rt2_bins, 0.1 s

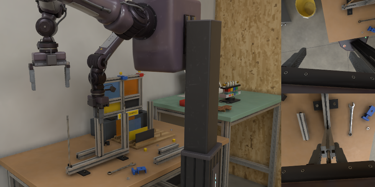R 421 -38 944, -1 0 -100, -97 25 1, 30. L 363 306 1169, -1 0 -100, -50 -87 0, 110. Base. Camera -467 1083 1344, 49 -85 -19, -86 -50 -1

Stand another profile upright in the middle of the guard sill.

0 128 128 126 128 128 128 255 128 128 128 128 128 128 0 128 128 128
